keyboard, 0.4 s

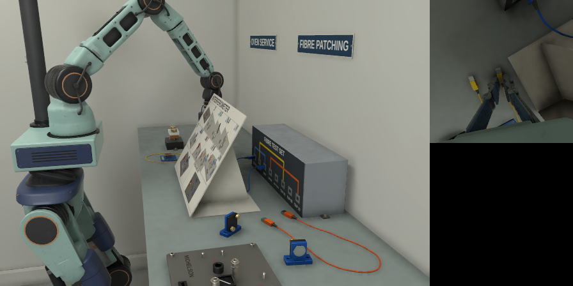R -13 437 1407, 0 100 -5, -7 -5 -100, 12. Base. Camera 460, 0 27 96, 100 1 0

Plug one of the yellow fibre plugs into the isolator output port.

> a15 r43 w7 e2 x12
